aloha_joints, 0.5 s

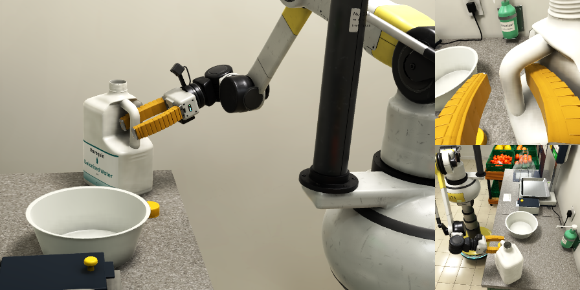R joints -19 77 144 70 91 -90, 579 445 174, -32 89 -34, 94 34 0, 49. Torso joints 330. Camera -914 561 671, 92 -20 -33, -20 -98 5
[-0.328, 1.346, 2.516, 1.228, 1.587, -1.579, 0.44, 0.330]

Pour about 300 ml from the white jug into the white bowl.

[-0.363, 1.325, 2.534, 1.224, 1.489, -1.542, 0.00, 0.330]
